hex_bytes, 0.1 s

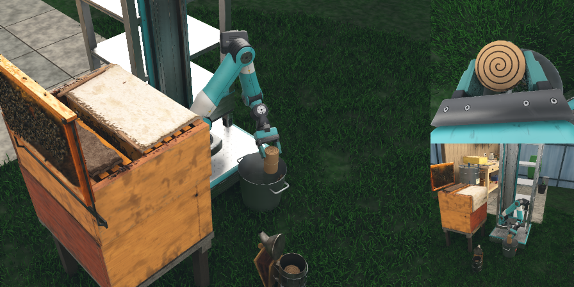R 192 1473 1718, 24 65 -73, -95 1 -31, 61. Camera 1790, -2 63 77, 100 3 0

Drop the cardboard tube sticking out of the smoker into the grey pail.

79E80082981A81F7E3748
